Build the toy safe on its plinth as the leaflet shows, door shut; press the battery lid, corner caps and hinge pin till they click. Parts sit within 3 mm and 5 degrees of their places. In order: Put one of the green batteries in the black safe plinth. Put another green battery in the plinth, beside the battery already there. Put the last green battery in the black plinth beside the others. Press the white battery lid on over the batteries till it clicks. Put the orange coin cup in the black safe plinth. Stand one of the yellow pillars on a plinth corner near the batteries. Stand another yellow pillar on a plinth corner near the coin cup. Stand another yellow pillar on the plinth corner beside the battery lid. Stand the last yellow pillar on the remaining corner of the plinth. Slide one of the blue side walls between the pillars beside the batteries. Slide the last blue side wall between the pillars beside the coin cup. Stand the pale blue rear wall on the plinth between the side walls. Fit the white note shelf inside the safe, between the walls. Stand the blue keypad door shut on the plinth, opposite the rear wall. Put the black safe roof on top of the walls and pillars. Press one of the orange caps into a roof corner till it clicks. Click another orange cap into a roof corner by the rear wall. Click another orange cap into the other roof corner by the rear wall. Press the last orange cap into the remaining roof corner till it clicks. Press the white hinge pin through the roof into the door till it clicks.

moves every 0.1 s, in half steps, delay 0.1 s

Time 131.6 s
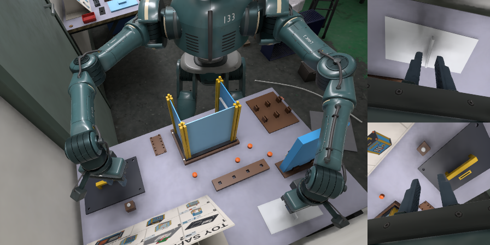C555 R435658307499600500401499513031e415610379 L568686292500600500405500470024e593614361

L499540498e490516498
L500538500
L500526500
L500514500
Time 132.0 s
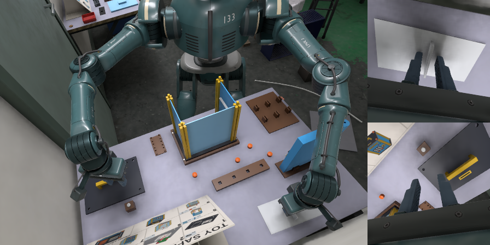C555 R435658307499600500401499513031e415610379 L567693292500600500404500470024e591617361

hold
L500500500
L500500500500500500476
hold
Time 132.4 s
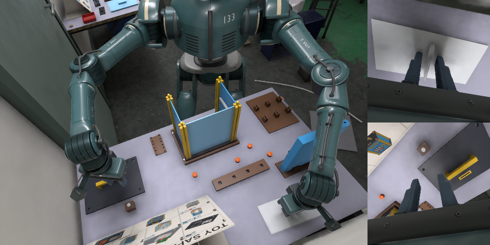C555 R435658307499600500401499513031e415610379 L567694292500600500405500470021e591618361

hold
hold
hold
hold
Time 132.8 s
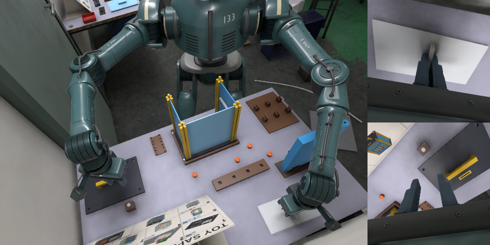C555 R435658307499600500401499513031e415610379 L567694292500600500405500470003e591618361

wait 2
L500484500
L500462500
L500430500
L500404500
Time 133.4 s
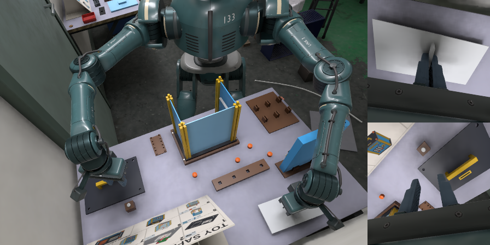C555 R435658307499600500401499513031e415610379 L567686292500600500404500470003e593614361

L500388500e510438506
L500386500
L500384500
L498386501500502500500
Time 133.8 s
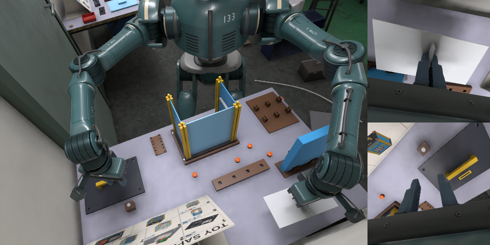C555 R435658307499600500401499513031e415610379 L567662292500600500405500470003e594602363

L495386507500508500500
L488390515500518500500e492444511
L473402531502536499500
L460418545502554499500
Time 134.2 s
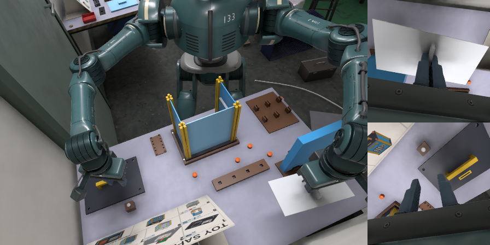C555 R435658307499600500401499513031e415610379 L564640295500600500401500484003e593591365

L453442553502564499500
L452462556500568500500
L448478558500570500500
L449486559500572500500e512482510
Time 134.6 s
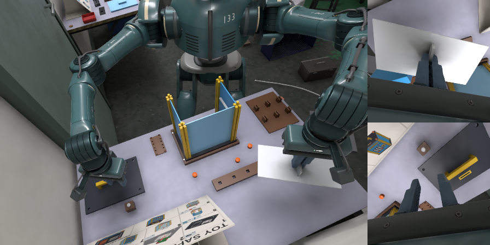C555 R435658307499600500401499513031e415610379 L554630307500600500405500532003e597586368

L448492560502572499500
L448494560499570498500
L447494558500570500500
L448492558500572500500
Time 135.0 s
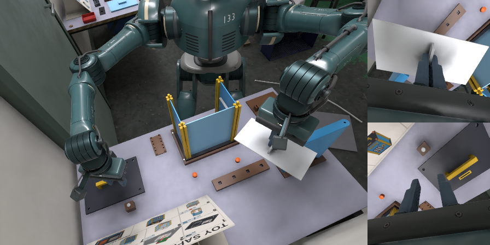C555 R435658307499600500401499513031e415610379 L543629320501600499434501575003e598584369

L448494558500572500500e494492501
L447494558500572500500e489490501
L448492560500570500500e486492498
L448492560500572500500e484496495
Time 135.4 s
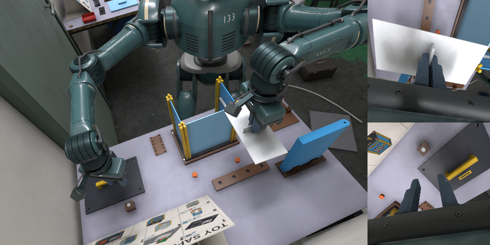C555 R435658307499600500401499513031e415610379 L532627332501600499481501598003e597582369

L447492558500572500500e481496494
L447494558500572500500e477498494
L447494558498570501500e474498493
L449492559498570501500e472496494
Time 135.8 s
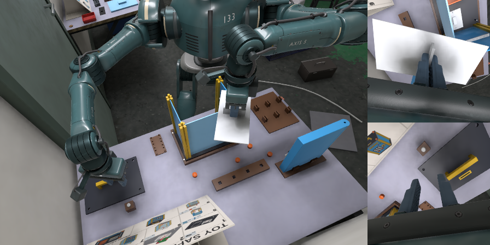C555 R435658307499600500401499513031e415610379 L521626344500600498533502594003e592582368

L448492560500572500500
L448494560500572500500
L447498558501570502500
L449506555501566502500
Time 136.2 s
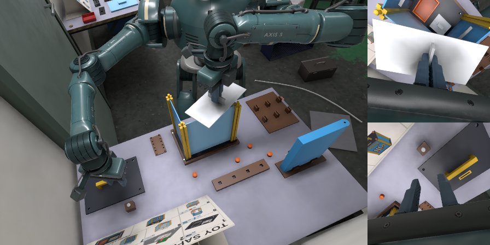C555 R435658307499600500401499513031e415610379 L510625357498600498576503565003e584582366

L459526548501558502500e466510490
L469544536500544500500
L481546521500526500500
L491538509
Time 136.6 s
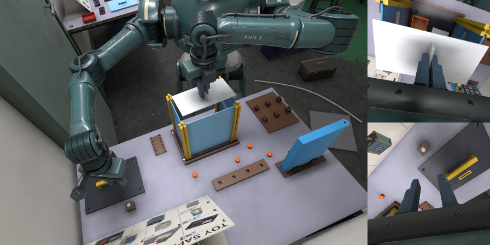C555 R435658307499600500401499513031e415610379 L503632365498600499593502537003e579585364

L499522503501502502500
hold
hold
hold
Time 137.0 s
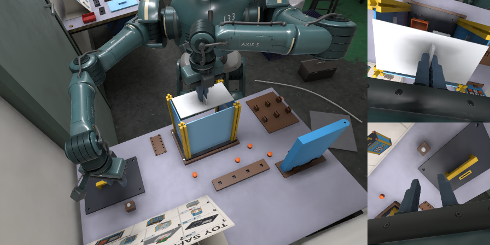C555 R435658307499600500401499513031e415610379 L503635365497600499593503536003e579587363

hold
L497500499
L497504499
L497508499
L500508500
L501508502
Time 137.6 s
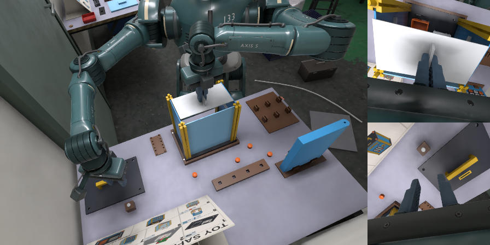C555 R435658307499600500401499513031e415610379 L502636365497600499593503536003e579587363

L503510501
L502512499
L500512500
L500508500
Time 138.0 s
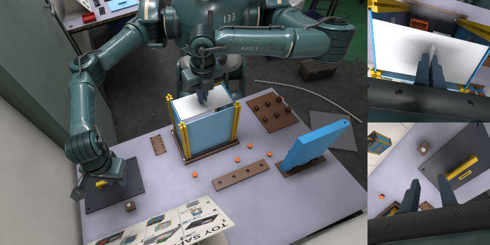C555 R435658307499600500401499513031e415610379 L502638365497600499593503536003e579589363

hold
hold
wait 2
L500512500499500498500
L498526501500500496500
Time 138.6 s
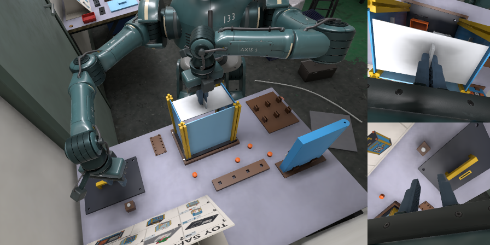C555 R435658307499600500401499513031e415610379 L502640365497600499593503536003e579589362

L498542501
L497550499501502497500
L500548500501502497500e496514496
L500538500e496510497
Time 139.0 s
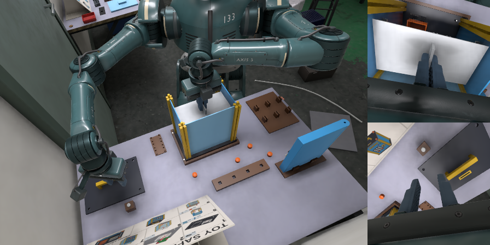C555 R435658307499600500401499513031e415610379 L502649365500600500594500535003e577593361

L500528500
L500520500
L500510500
hold
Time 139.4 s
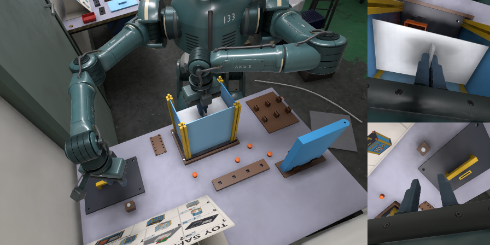C555 R435658307499600500401499513031e415610379 L502654365500600500594500535003e577595361

hold
L500500500500500500517
hold
hold
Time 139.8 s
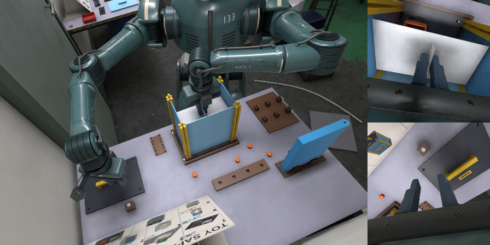C555 R435658307499600500401499513031e415610379 L502654365500600500594500535017e577595361

hold
R500498500 L500498500
R500486500 L500484500
R500472500 L500466500
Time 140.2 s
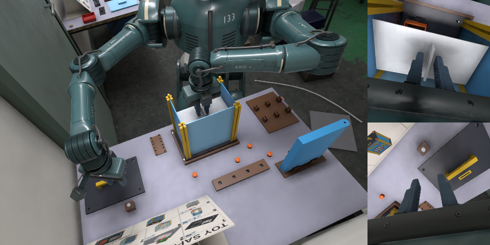C555 R435657307499600500401499513031e415609379 L502652365500600500594500535020e577595361

R500464500 L500446500
R500466500 L500430500
R500478500 L504428494
L508436485e505468511
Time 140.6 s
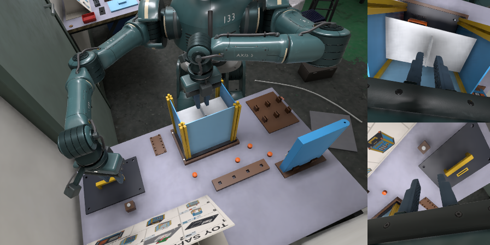C555 R435651307499600500401499513031e416606379 L502639365500600500594500535020e577589362

L520456465
L531474446
L545488425
L551492411
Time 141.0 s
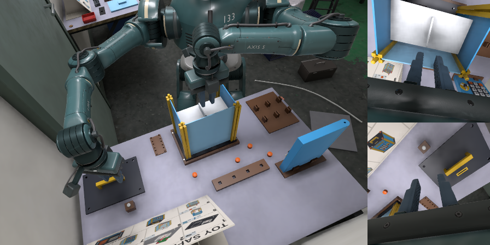C555 R435651307499600500401499513031e416606379 L508632354500600500594500535020e582588363

L553498410e533508503
L547506420
L536526439
L526544458
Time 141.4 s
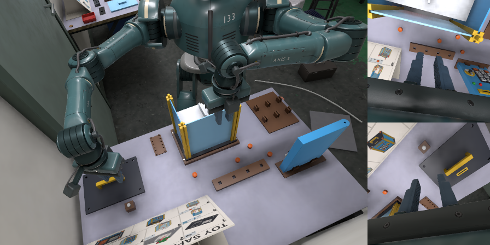C555 R435651307499600500401499513031e416606379 L518634338500600500594500535020e588591364

L513548478
L504536491
L501520497
hold
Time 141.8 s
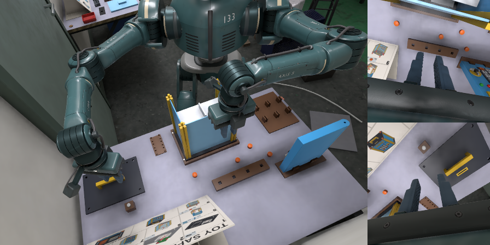C555 R435651307499600500401499513031e416606379 L520642335500600500594500535020e589595363

hold
hold
B500499503
B498496514
B495491531
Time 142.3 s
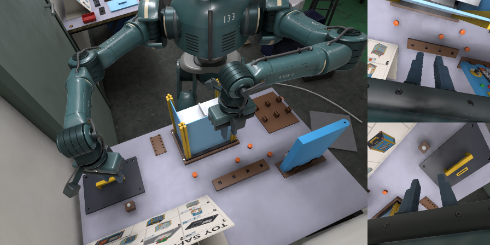C555 R436651306499600500401499512031e417606378 L521642335500600500593500536020e590595364

B493485547
B492481559
B491478567
B490477571
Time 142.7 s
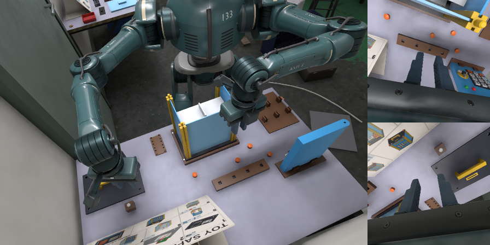C555 R451651300499600500400499498031e423606366 L531642340500600500587500549020e596595381

B490477571
B490478568
B491481560
B493485548
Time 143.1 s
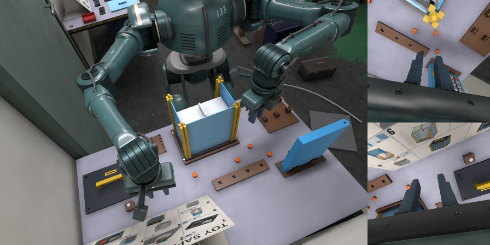C555 R474651294499600500403499478031e433606354 L544642350500600500576500566020e600595403

B496490533
B498495516
hold
hold
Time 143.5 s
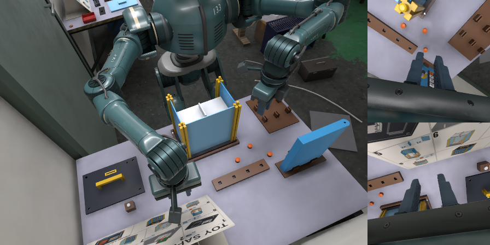C555 R484651293499600500405499470031e436606351 L549642355500600500570500572020e600595410

hold
hold
R500498500 L500498500
R500490500e500490500 L500490500e500490500
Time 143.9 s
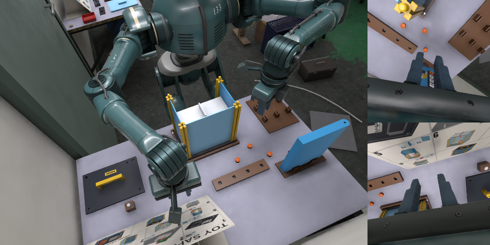C555 R484651293499600500405499470031e436606351 L549642355500600500570500571020e600595409

R500478500e500478500 L500478500e500478500
R500464500e500464500 L500464500e500464500
R500454500e500456500 L500454500e500456500
R500444500e503450501 L500444500e498450501
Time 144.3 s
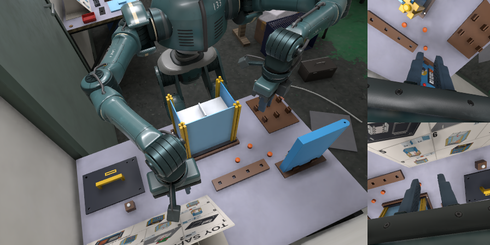C555 R484643293499600499405499470031e436599351 L549635355500600500570500571020e600588409

R500452500e502456499 L500452500e498456501
R500458500e500460500 L500458500e500462500
R500460500e500460500 L500462500e500462500
R500464500e500462500 L500466500e500464500
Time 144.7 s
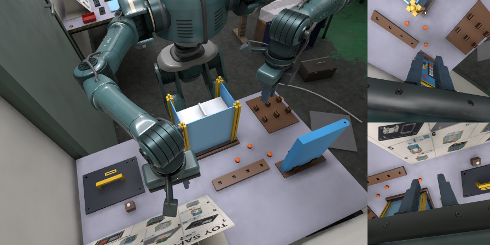C555 R484634293499600500405499470031e436590351 L549625354500600500570500571020e600579409

R500464500e500464500 L500464500e500464500
R500464500e500464500 L500464500e500462500
R500466500e500464500 L500464500e500464500
R500466500e500466500 L500466500e500466500
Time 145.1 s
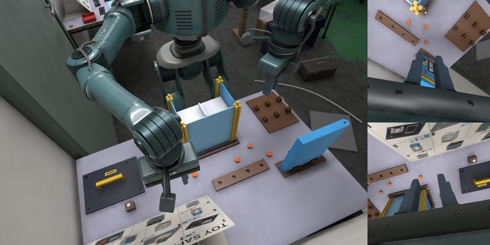C555 R484626294499600500405499470031e436583351 L549617355500600500570500571020e600571409

R500464500e500466500 L500464500e500466500
R500466500e500466500 L500466500e502466499
R500464500e500460500 L500462500e502460499
R500464500e497458499 L500466500e503458501
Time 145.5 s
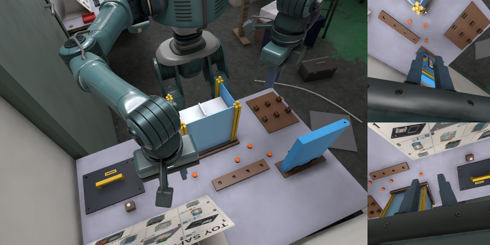C555 R484619293499600500405499470031e436575351 L549610355500600500570500571020e600564409

R500474500e497468499 L500474500e503466501
hold
hold
hold
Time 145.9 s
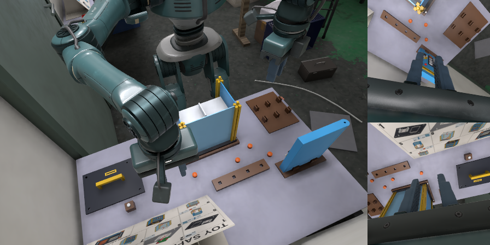C555 R484616294499600500405499470031e436571351 L549607355500600500570500571020e600560409

R500496500
hold
L502498499500498500524
L512506494500490500500
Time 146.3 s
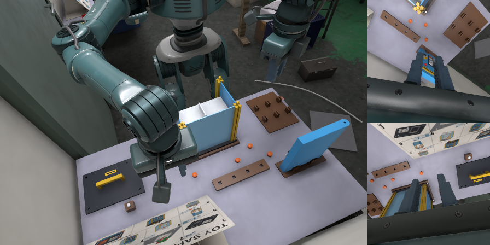C555 R484615294499600500405499470031e436571351 L549607354500600500570500572022e600560409

L527514486500478500500
L551528472500458500500
L572538461500440500500
L583544456500430500500
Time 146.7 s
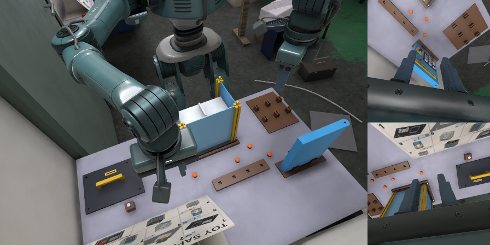C555 R484615294499600499405499470031e436571351 L559612349500600500547500588044e602563410

L586546454500428500500e508518503
L586546452500428500500
L585544455499428498500
L579544457499434498500
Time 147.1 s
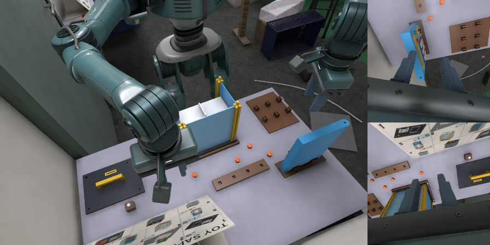C555 R484615294499600499405499470031e436571351 L577621340500600501496499600044e603567410

L570542462499442498500
L547538474497460499500
L524532486497478499500
L506518495500492500500
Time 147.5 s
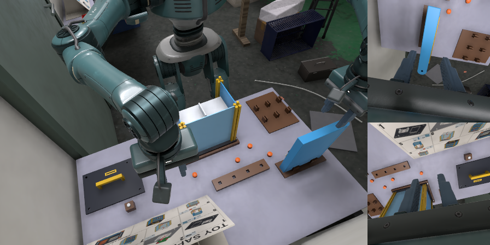C555 R484615293499600499405499470031e436571351 L588630334501600500465500594044e601572408

L501506497
hold
hold
hold
L500510500
